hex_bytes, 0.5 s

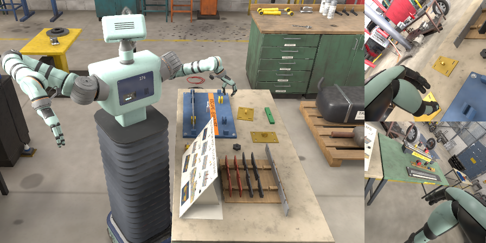R -453 715 939, 0 100 0, 58 0 -82, 81, tips 13 -10 103, 18 89 104, 3 90 105. L 276 941 1655, 0 100 -4, -97 1 25, 28, tips 13 -19 105, 18 -59 105, 3 -60 105. Base. Camera 1151, 0 57 82, 100 0 0

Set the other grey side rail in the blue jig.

7FB7FC803800800800000800800800800800800800800800CD748D7EE7FF7E6740A5F800800800800800800800800800800800800
